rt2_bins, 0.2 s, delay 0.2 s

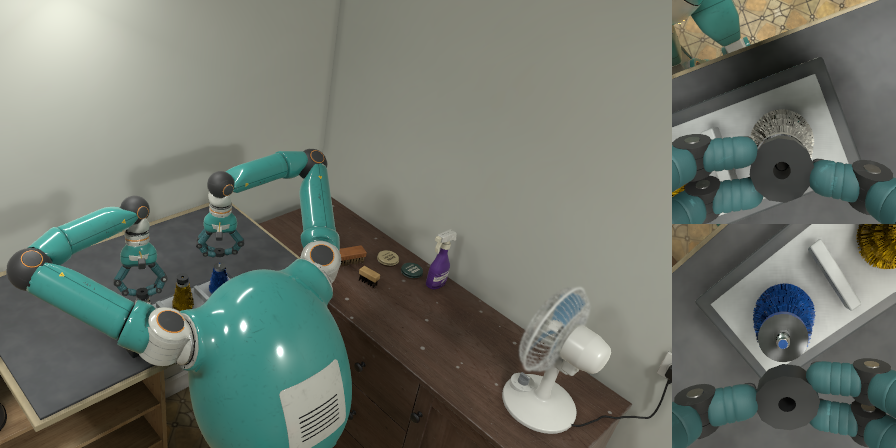R 335 -100 167, 0 -1 -100, 56 83 0, 23, tips 0 -21 129, 12 19 130, -12 20 131. L 320 154 150, -25 11 -96, 41 91 0, 23, tips 0 21 129, 12 -22 131, -12 -18 130. Base. Camera -915 769 1323, 57 -61 -56, -67 -73 11

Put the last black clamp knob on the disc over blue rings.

0 124 130 123 127 127 128 238 128 128 128 128 128 128 128 128 128 128 128 128 128 128 128 238 128 128 128 128 128 128 128 128 128 128 128 128
